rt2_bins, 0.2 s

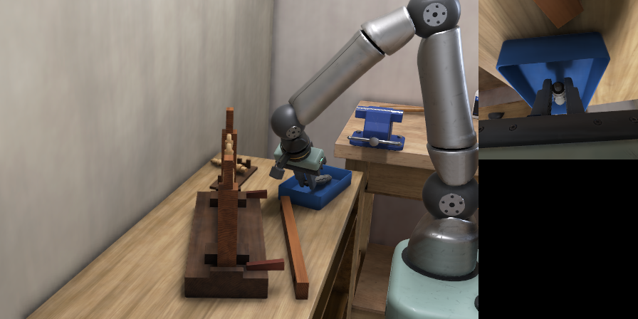R 365 -91 43, -13 -54 -83, 97 -24 0, 16. Base. Camera 134 1178 568, 29 -89 -34, -95 -31 2

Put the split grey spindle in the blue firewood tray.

0 129 130 117 132 128 128 226 128 128 128
